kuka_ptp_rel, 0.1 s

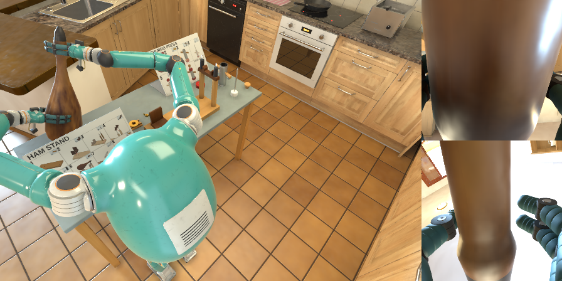R joints 107 61 -65 97 11 -28 13, 705 -39 1271, 83 54 13, -55 77 32, 54, tips 0 -37 145, 12 34 147, -12 34 147. L joints 107 54 -99 59 -6 50 1, 678 81 963, 18 -85 -50, 98 20 1, 103, tips 0 57 147, 12 -62 146, -12 -63 146. Torso joints 428. Base. Camera -449 210 1788, 44 -50 -75, -72 -70 5

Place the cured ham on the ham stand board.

R: PTP_REL {A1 -0.13, A2 0.26, A3 0.11, A4 0.51, A5 -0.03, A6 -0.23, A7 0.06}
R: GRIP(53.9)
L: GRIP(88.4)
